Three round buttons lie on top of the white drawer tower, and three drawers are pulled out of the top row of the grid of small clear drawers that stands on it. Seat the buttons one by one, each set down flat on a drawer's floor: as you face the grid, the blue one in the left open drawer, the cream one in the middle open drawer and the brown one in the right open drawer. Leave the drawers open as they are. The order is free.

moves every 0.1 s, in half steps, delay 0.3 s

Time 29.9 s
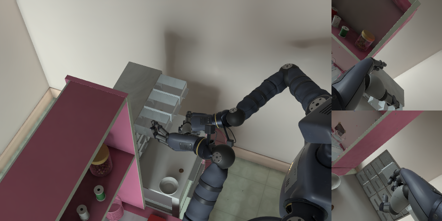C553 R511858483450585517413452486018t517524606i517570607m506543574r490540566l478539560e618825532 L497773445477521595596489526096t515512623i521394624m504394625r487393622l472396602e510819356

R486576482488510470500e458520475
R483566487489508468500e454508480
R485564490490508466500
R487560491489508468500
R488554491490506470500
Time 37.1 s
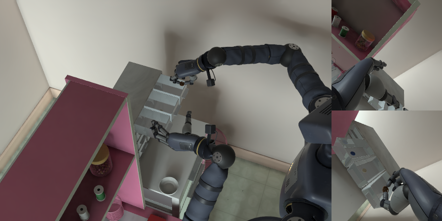C553 R506830530489598514401488502008t518530607i518562608m506545564r490542557l478541552e612801539 L497773445476521595596489526096t515512623i521394624m504394625r487393622l472396602e510819356

R489544506496502499500
R501546503
R501540503
R500538500
R498536499
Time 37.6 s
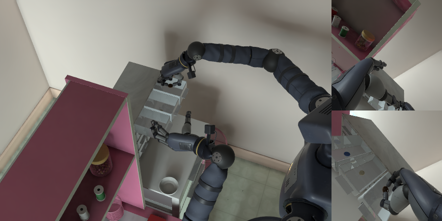C553 R496840533501600499400501504008t518530607i518562608m506545564r490542557l478541552e598803534 L497773445477521595596489526096t515512623i521394624m504394625r487393622l472396602e510819356

R496534500
R495532502
R495528502
R497520501
R498516499
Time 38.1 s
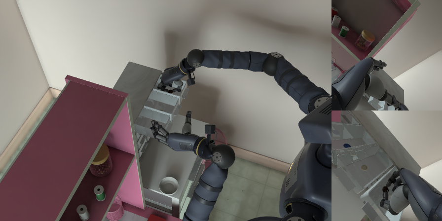C553 R495850534500600499400500504008t518530607i518562608m506545564r490542557l478541552e599808533 L497773445477521595596489526096t515512623i521394624m504394625r487393622l472396602e510819356

R500512500
R500506500
hold
hold
Rt500501499i501496498
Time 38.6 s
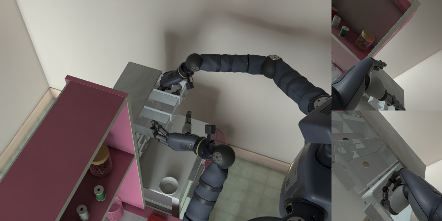C553 R494856534500600500400500504008t518530607i518562608m506545564r490542557l478541552e598810532 L497773445477521595596489526096t515512623i521394624m504394625r487393622l472396602e510819356

Ri500499500
Rt500499500i500501500
Rt500497500i500502500
Rt500496501i500504500
hold
R500500500t499498500
R500492500i499501501
R503480499t500498500
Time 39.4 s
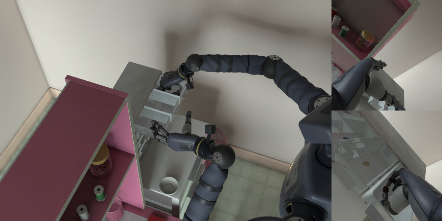C553 R494856534500600500400500504011t518528606i518564607m506545564r490542557l478541552e598810532 L497773445477521595596489526096t515512623i521394624m504394625r487393622l472396602e510819356

R505464498t501500500i499501500m500499503r500500502l500500502
R510454497t500501500m500499506r500499504l501498503
R507442498m500499507r500499503l501497503e505472508
R503432499t499499500i500501500m500500506r500500502l501498503
R501422496503500503500r500500502l500500502
